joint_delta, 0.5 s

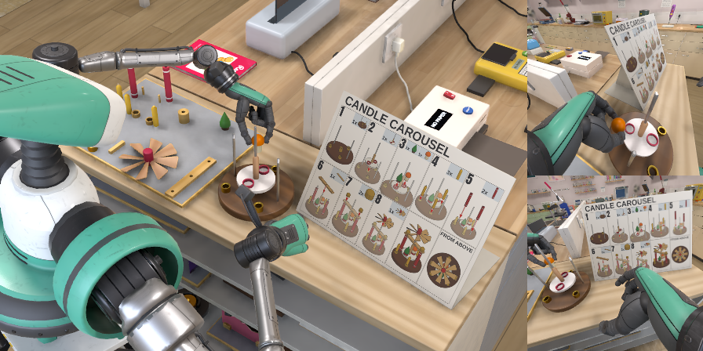R joints 18 65 -34 139 -152 52 -83, 423 -106 124, 18 65 -74, 97 -26 1, 51, tips 15 1 124, 15 92 126, 6 44 74, -10 40 66, -21 39 60. L joints 82 47 -85 73 123 -51 -10, 577 141 125, -29 -47 -84, -85 52 0, 14, tips 15 -26 124, 15 -66 125, 7 -45 62, -10 -42 56, -22 -42 51. Torso joints 303. Base. Camera -289 -935 1277, 47 57 -68, 77 -64 -1

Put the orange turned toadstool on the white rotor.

R498499499499498499500499t500500500i500500500m500500500r500499500l501500500 L479436508447524453413486t501485496i502514496m500500500r500500500l500500500 T501 B500500500
